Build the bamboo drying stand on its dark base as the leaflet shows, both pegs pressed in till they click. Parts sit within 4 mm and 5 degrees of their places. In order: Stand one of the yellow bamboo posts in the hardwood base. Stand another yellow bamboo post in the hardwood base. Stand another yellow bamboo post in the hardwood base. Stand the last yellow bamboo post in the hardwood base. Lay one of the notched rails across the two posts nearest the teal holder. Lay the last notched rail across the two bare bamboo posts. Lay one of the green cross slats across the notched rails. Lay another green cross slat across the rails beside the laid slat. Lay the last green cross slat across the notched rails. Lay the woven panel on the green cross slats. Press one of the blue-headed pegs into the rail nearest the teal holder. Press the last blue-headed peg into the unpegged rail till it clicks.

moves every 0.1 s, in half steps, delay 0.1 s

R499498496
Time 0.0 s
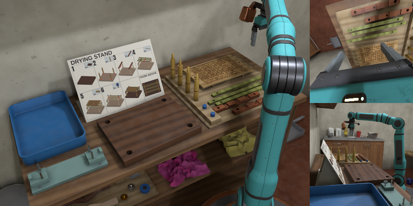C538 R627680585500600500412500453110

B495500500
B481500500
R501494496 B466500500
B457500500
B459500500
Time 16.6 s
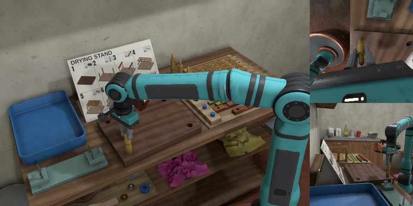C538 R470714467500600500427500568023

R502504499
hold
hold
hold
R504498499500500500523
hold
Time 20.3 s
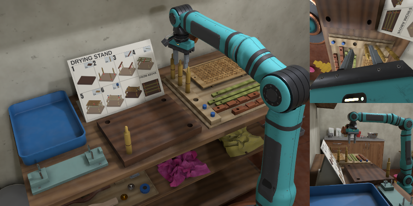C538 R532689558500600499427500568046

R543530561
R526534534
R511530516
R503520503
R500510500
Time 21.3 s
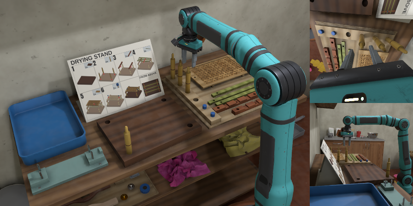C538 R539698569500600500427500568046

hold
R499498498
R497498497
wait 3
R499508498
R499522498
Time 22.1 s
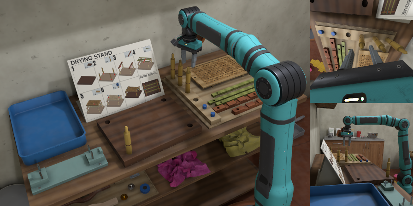C538 R539698569500600500427500568046

R499546498
R499564498
R499574498
R501572498
R501556498
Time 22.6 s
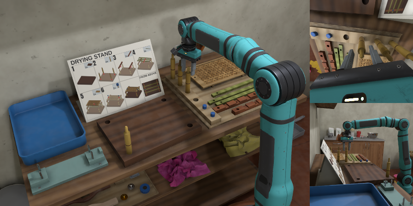C538 R538713569500600500427500568046

R501536498
hold
hold
hold
R499498498500500500460
R499498498500500500460
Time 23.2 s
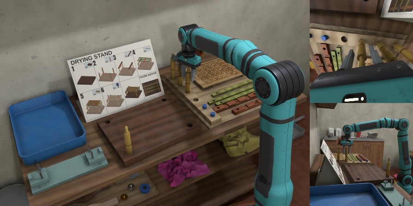C538 R539717568500600500427500568046

R499498498500500500463
hold
hold
R502498499
hold
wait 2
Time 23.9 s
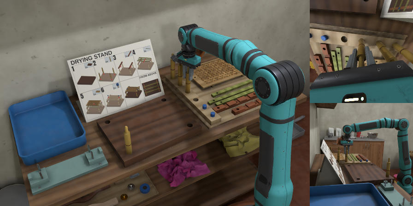C538 R539718569500600499427500568023

R501488498
R501476498
R499454498
R497438497
R490434492
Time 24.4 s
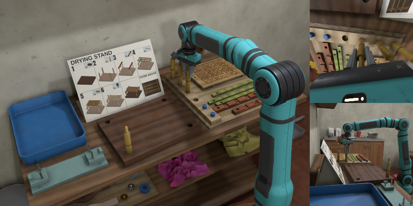C538 R538711569500600500427500568023

R477442483
R450458468
R423470454
R404482443
R396492439
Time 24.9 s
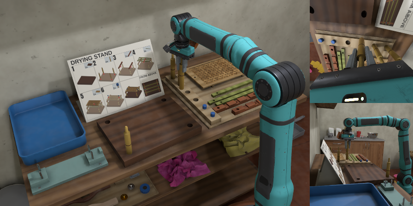C538 R525702561500600500427500568023

R394498438
R393498436
R393498436
R393498436
R394500438
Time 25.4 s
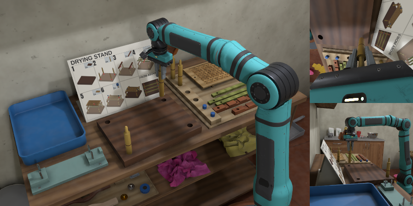C538 R500702547501600500427500568023

R394500438
R393500436
R393498436
R392500438
R394500438
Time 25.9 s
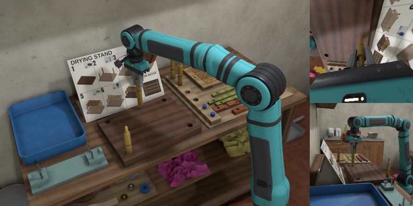C538 R475702532501600500427500568023

R394498438
R396498437
R399498440
R406502445
R426508456
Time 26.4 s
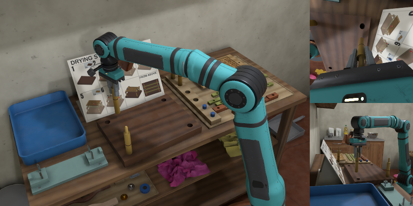C538 R450702518501600500427500568023

R447516467
R472518483
R490518492
R499512498
R502506499
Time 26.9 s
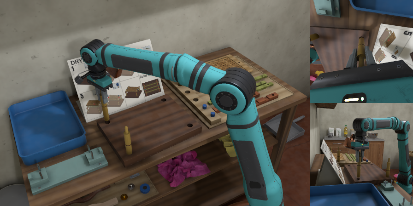C538 R442707514500600500427500568023

hold
hold
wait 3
R504496501
R506496500
hold
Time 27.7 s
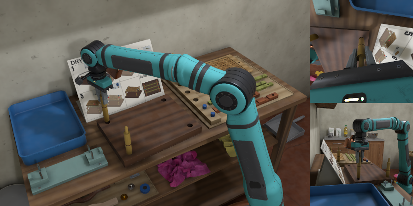C538 R443707514500600500427500568023

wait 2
R502498499
R502500499
R504504499
R504508499
R504510499
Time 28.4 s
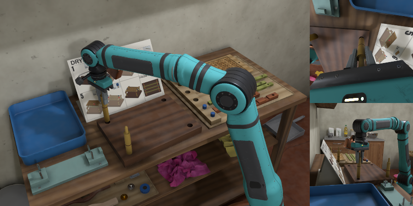C538 R443708514500600500427500568023

R502510499
R502510499
R502510499
R502510499
R502510499
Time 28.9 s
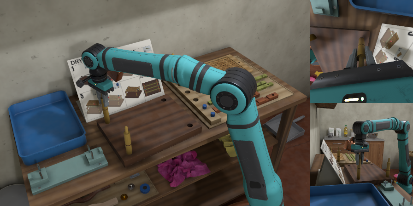C538 R443711514500600500427500568023

R504510499
R504508499
R504508499
R502508499
R502510499
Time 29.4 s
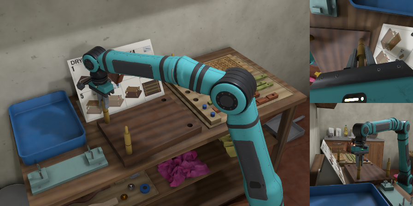C538 R443714514500600500427500568023

R502510499
R502510499
R504508499
R504508499
R504506499
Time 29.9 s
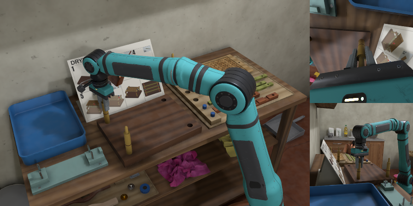C538 R443717514500600500427500568023

R502504499
hold
hold
R502496499
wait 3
R504498499500500500522
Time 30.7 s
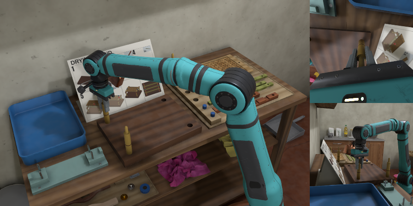C538 R443718514500600500427500568023

hold
hold
R502496499
R502492499
R502486499
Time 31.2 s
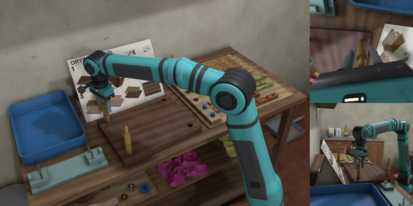C538 R443718514500600500427500568045

R502470499501500502500
R502446499
R504424499
R504412499
R507416504
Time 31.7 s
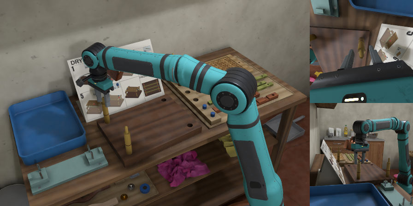C538 R443705514499600500427500568045

R521430515
R539446531
R563462549
R582476565
R595486576
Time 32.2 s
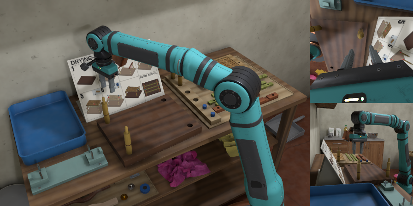C538 R453694523499600500427500568045

R600492579
R600494579
R600496579
R600496579
R601496580
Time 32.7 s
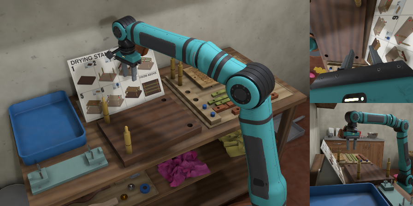C538 R476693541499600499427500568045

R601496580
R601496580
R601496580501500498500
R601496580
R600496579
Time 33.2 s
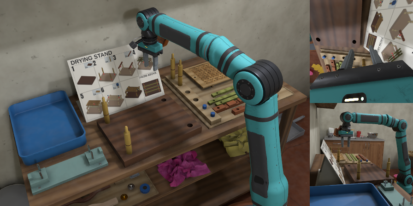C538 R499693560500600499427500568045

R600496579
R600496579
R598496577
R590498573
R577502562
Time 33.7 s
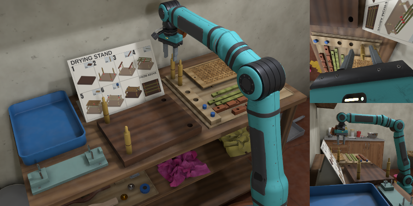C538 R520692577500600499427500568045

R558512546
R539518529
R520522513
R507518502
R499512498
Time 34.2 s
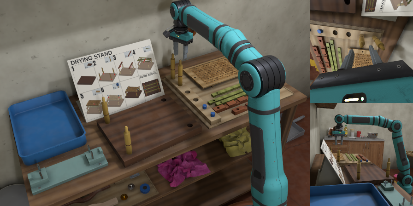C538 R531697586500600500427500568045

hold
hold
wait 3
R499498496
R497498497
hold
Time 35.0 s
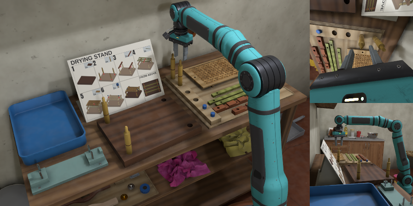C538 R530698585500600500427500568045

hold
hold
R501508498
R499522498
R499546498
R499566498
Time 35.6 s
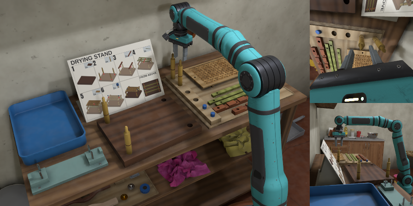C538 R530700585500600500427500568045

R501576498
R501572498
R501554498
R499534498
R499514498
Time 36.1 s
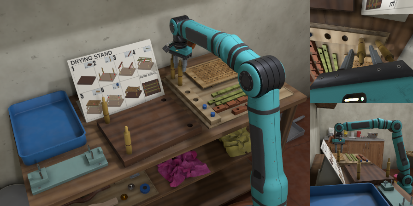C538 R530716585500600500427500568045

hold
R501498498
R501498498500500500460
R501498498500500500460
R499498498500500500460
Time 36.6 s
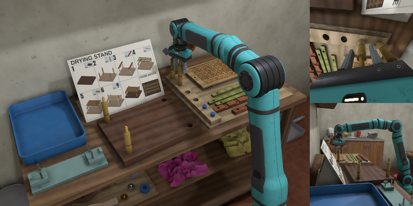C538 R530718585500600500427500568024

R499498498500500500476
hold
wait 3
R502486499
R502474499
R501450498
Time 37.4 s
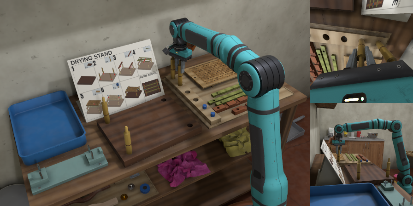C538 R530716585500600500427500568023

R500436494
R501432481
R502442462
R505458428
R508472398
